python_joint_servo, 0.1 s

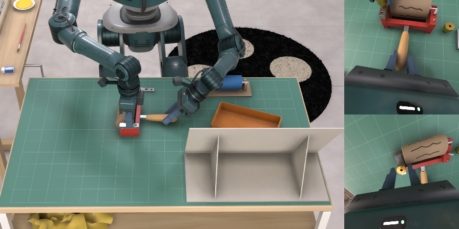R joints 86 11 -85 55 -96 92 -36, 588 -80 70, 0 -1 -100, -98 19 0, 32. L joints 44 17 -31 78 -108 85 -70, 540 43 19, 4 -70 -72, -97 13 -18, 25. Torso joints 344. Base. Camera 1904 -114 1344, -72 9 -69, 11 99 2
right.servo_j([1.508, 0.199, -1.481, 0.964, -1.668, 1.605, -0.620])
right.gripper.move(0.032)
left.servo_j([0.761, 0.291, -0.543, 1.369, -1.891, 1.479, -1.222])
left.gripper.move(0.025)
torso.move(0.344)
base.move(0.000, 0.000, 0.000)

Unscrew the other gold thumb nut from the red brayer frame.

right.servo_j([1.503, 0.205, -1.472, 0.975, -1.678, 1.604, -0.128])
left.servo_j([0.765, 0.290, -0.545, 1.362, -1.890, 1.486, -1.229])
left.gripper.move(0.000)
